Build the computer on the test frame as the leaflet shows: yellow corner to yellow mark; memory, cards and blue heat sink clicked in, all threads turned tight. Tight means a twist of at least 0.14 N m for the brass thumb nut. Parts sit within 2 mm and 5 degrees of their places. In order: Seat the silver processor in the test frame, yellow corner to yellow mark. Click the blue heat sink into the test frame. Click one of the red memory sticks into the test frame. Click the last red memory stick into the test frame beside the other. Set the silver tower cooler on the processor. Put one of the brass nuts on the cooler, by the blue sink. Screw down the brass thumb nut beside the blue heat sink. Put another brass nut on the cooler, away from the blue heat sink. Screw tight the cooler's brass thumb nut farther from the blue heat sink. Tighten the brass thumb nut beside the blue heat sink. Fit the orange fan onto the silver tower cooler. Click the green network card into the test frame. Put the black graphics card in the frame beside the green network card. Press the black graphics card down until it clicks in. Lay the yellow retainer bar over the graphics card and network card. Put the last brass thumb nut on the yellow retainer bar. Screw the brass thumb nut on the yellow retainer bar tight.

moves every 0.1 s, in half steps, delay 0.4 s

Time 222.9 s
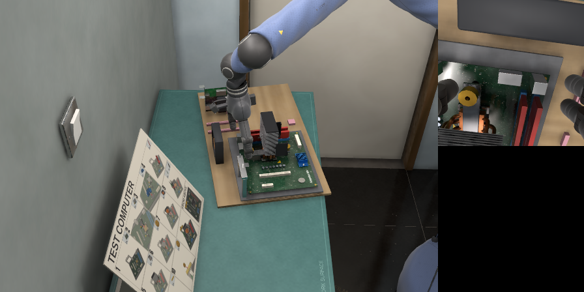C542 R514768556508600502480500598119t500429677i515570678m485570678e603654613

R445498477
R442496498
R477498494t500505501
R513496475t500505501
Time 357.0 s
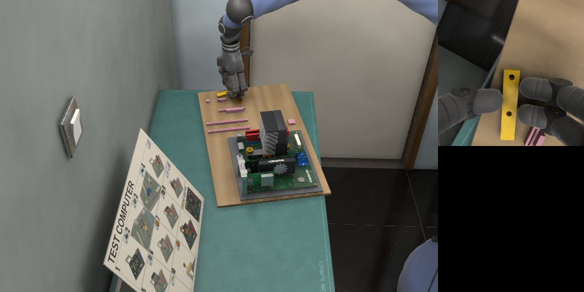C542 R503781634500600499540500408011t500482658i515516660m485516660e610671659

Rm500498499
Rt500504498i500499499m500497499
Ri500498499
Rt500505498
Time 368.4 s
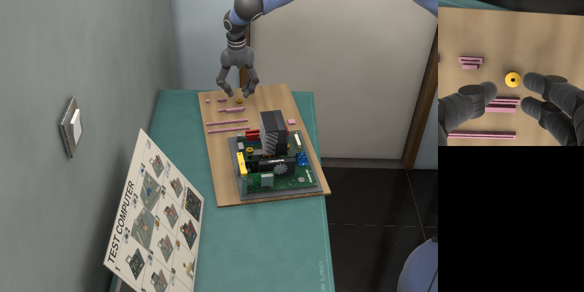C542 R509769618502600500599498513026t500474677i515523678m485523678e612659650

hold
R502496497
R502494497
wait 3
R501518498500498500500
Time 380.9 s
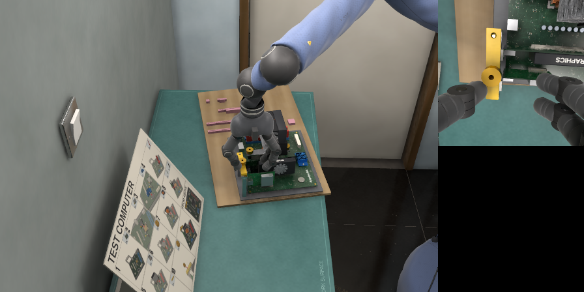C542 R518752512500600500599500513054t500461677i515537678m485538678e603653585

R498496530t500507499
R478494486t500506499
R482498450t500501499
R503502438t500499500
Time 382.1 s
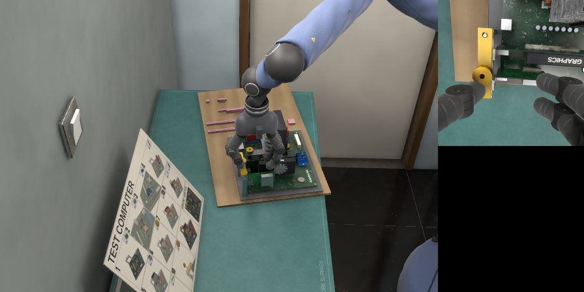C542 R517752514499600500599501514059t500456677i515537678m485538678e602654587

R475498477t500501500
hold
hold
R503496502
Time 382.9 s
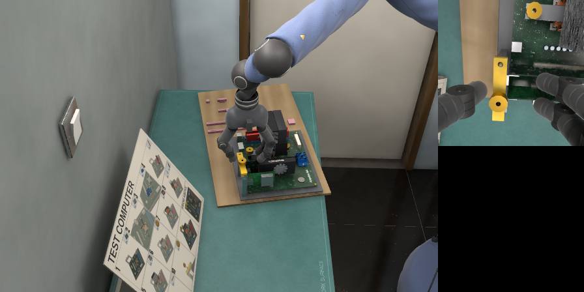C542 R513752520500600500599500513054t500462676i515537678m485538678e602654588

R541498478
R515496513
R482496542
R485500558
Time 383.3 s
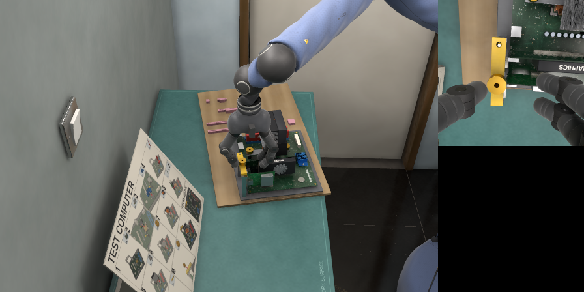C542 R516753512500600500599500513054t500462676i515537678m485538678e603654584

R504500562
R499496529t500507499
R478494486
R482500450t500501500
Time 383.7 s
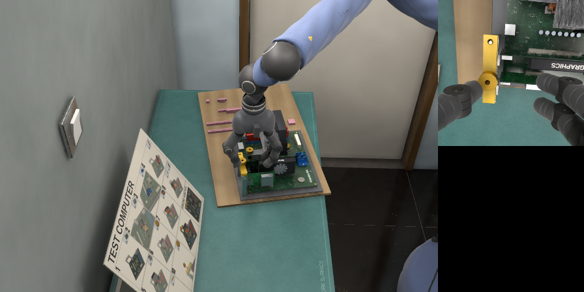C542 R516752518500600500599500514059t500456677i515537678m485538678e603653590

R503502438
R530498455
R541496480
R515496513
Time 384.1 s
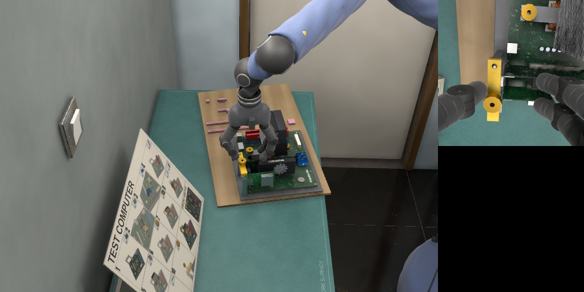C542 R514752520500600499599500513053t500462676i515537678m485538678e602654590

R482498539
R486500557t500501500
R506500561e502492548
R498496530t500507499
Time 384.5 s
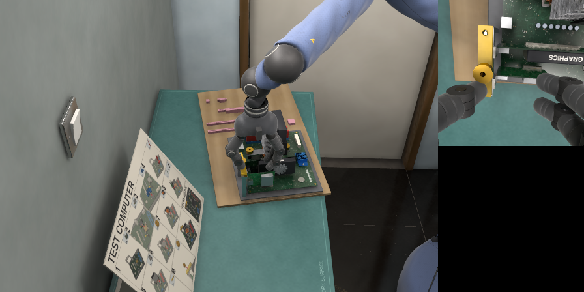C542 R519752513499600500599501514055t500460677i515537678m485538678e603654587

R479494488t500506499
R482500450t500501500
R503502438
R530498455
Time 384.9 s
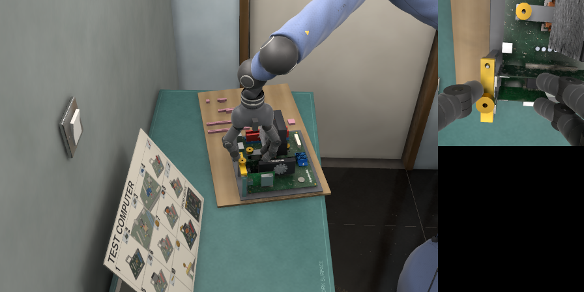C542 R516752522500600499599501513055t500460677i515537678m485538678e603652593

R541496480
R515496513
R484498540
R485500558
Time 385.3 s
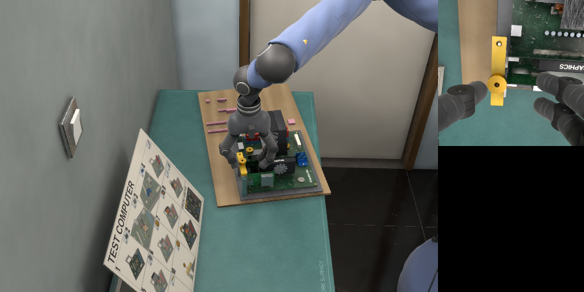C542 R515753513500600500599500513054t500461677i515537678m485538678e602655584

R504500562
R498496530t500507499
R478496486t500506499
R482500450t500501500
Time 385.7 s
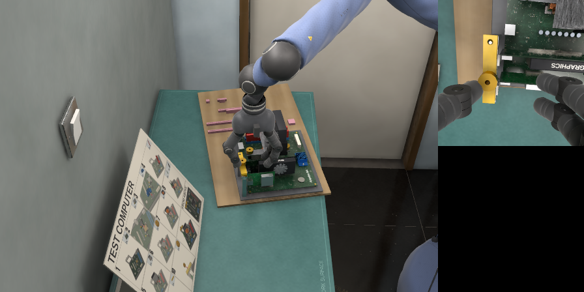C542 R516752518500600500599500514060t500455677i515537678m485538678e602653590

R503502438
R531496453
R541494480t500499500e512480504
R514496515e515478506
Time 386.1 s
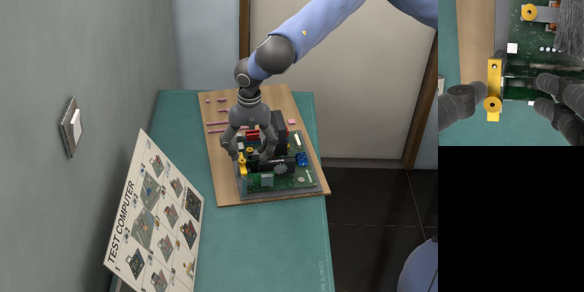C542 R514752518500600499599500513053t500462676i515537678m485538678e602655587

R484498540e504494508
R486500557e498500533
R504500562t500505499
R498498530t500507499
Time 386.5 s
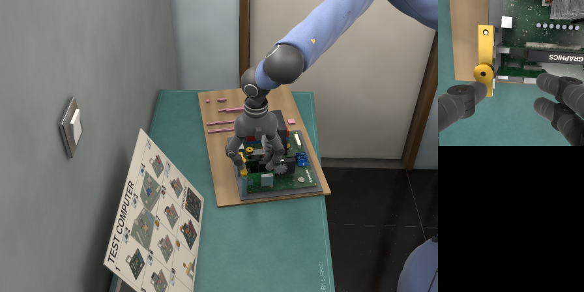C542 R519752512500600500599500513054t500461677i515537678m485538678e603653585

R478494486t500507499
R482498450t500501500
R503502438
R530498455
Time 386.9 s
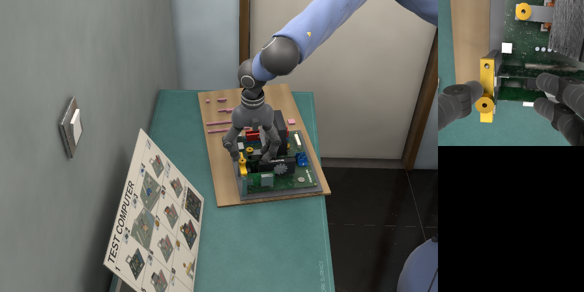C542 R516752522500600499599501513055t500460676i515537678m485538678e605650592

R540496482
R515496513
R484498540t500499500
R485500558
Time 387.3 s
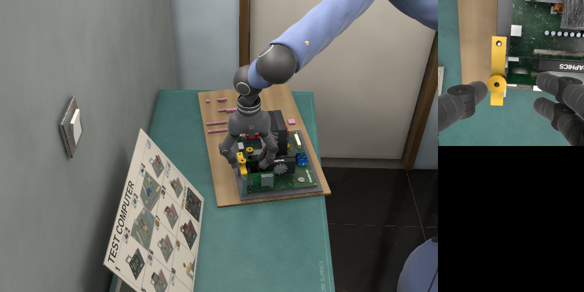C542 R515753513500600500599500513053t500462676i515537678m485538678e604653583

R508502565t500504500
R517498542t500507500
R511496515t500506499
Rt500501500
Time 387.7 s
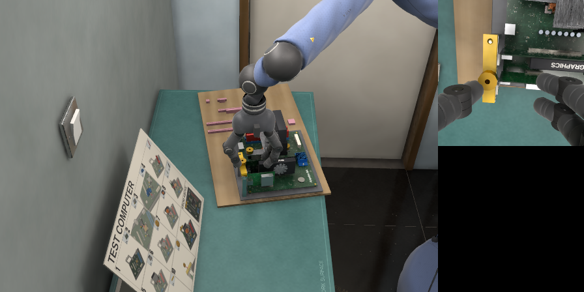C542 R516752518500600500599500514060t500456677i515537678m485538678e604651589

R501500496
hold
hold
R482496487
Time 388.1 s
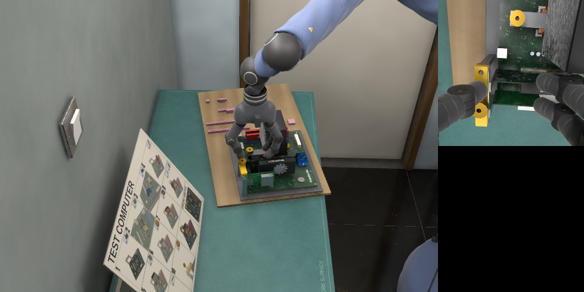C542 R518752524500600499599501513053t500462676i515537678m485538678e605650595

R466498468
R479500448
R505498442
R532494456
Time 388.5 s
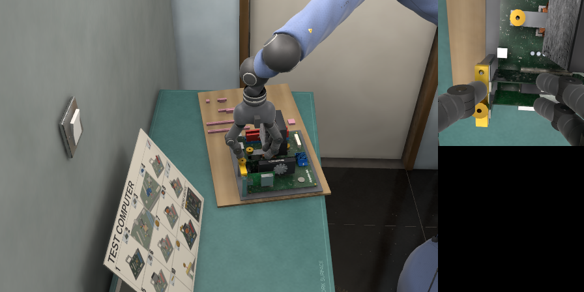C542 R517752523500600499599500513054t500461677i515537678m485538678e604651592

R542494479
R516498512
R484500540e496504512
R485500558e499498529
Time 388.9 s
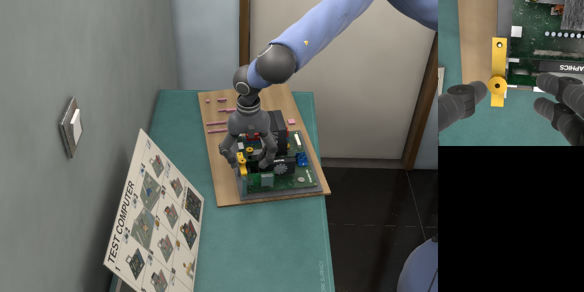C542 R516752513500600500599500513054t500461677i515537678m485538678e604653583

R504500562
R499498529t500507499
R478496486
R480500449t500501499
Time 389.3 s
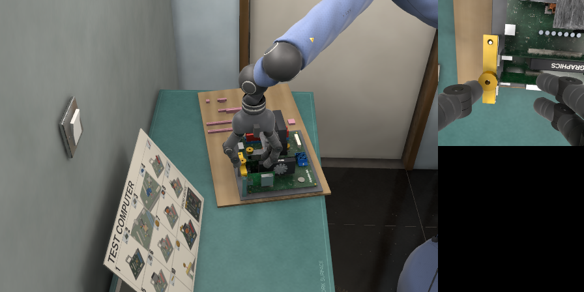C542 R516752518500600500599500514060t500456677i515537678m485538678e604651588

R503502438t500499500
R530498455
R540494482
R515494513
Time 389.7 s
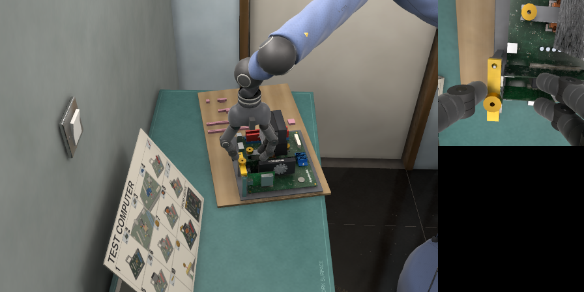C542 R514752519500600499599500513053t500462677i515537678m485538678e604651589

R484498540
R486502557t500501500
R506504561
R497498528t500507499
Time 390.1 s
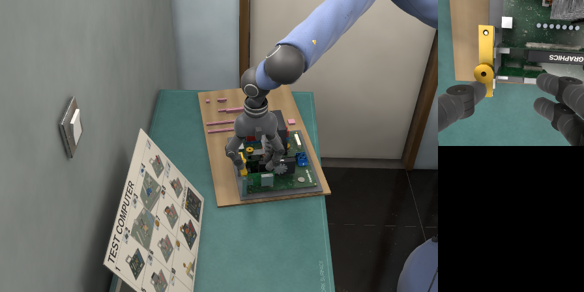C542 R519752513499600500599501514055t500460677i515537678m485538678e604651585

R478494486t500506499
R481500452t500502500
R503502438t500499500
R530498455
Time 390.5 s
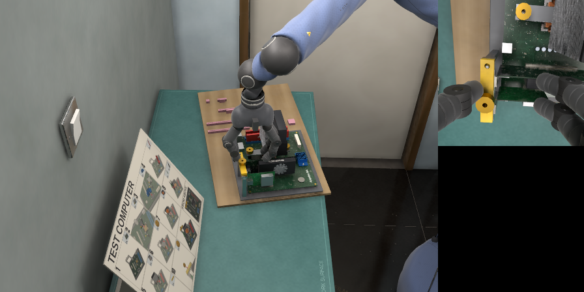C542 R516752522499600499599501513055t500460677i515537678m485538678e604651592

R541494480
R515494513
R484498540
R486500557
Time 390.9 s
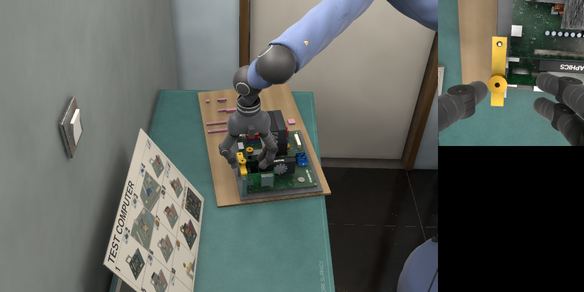C542 R516753512500600500599500513054t500461676i515537678m485538678e604653583

R506502561t500504500e502494546
R497500528t500507500
R478496486t500506500
R481500452t500501500
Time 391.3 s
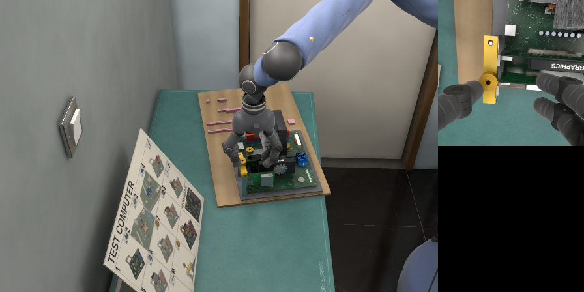C542 R516752516499600500599501514059t500457677i515537678m485538678e604652586

R502502440
R530498455
R541494480
R516494512
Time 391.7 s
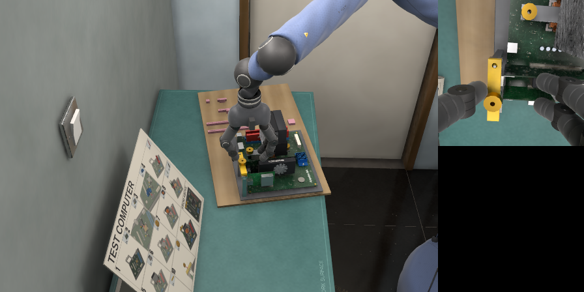C542 R514752518500600499599500513053t500462677i515537678m485538678e603653585

R484498540
R486502557
R504504562
R499500529t500506499
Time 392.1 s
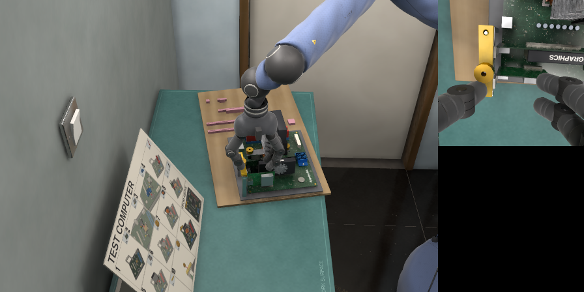C542 R519752512500600500599500513054t500461677i515537678m485538678e604652585

R477496491t500506499
R476498478t500501500
R489500487
hold
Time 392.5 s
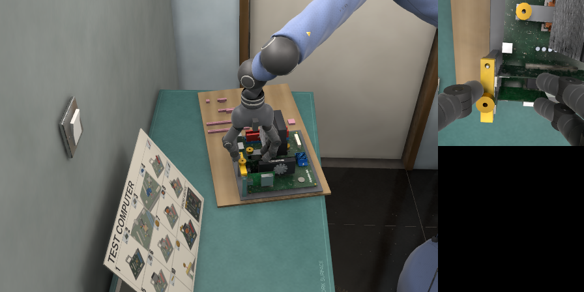C542 R516752522499600499599501513055t500460677i515537678m485538678e604651593

hold
R508496471
R516498447
R532498449
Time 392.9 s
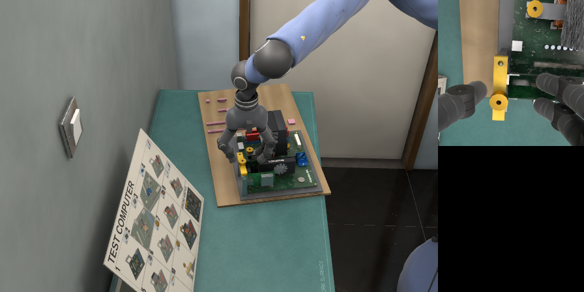C542 R513753520500600500599500513054t500461677i515537678m485538678e603653587

R539496476
R515496513
R485498541
R488500558e499498532
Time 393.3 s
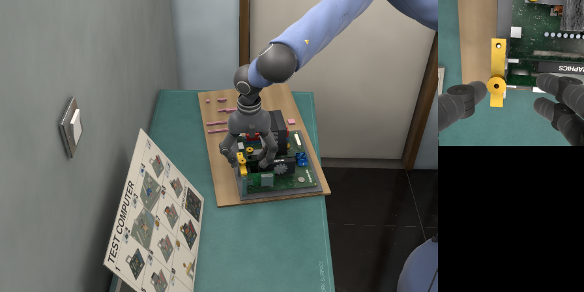C542 R515753513500600500599500513054t500461677i515537678m485538678e603653584

R506502561
R497498528t500507499
R478498486t500506499
R481500452t500501500
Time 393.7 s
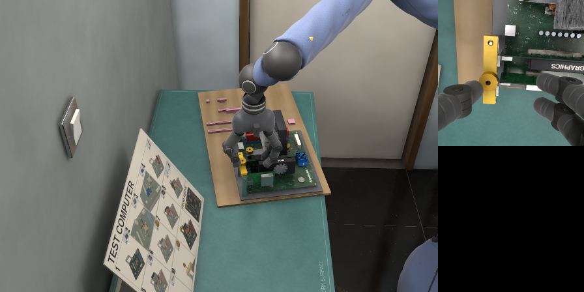C542 R516752516499600500599501514059t500456677i515537678m485538678e604652587

R503500438
R531496453
R541496480
R515496513
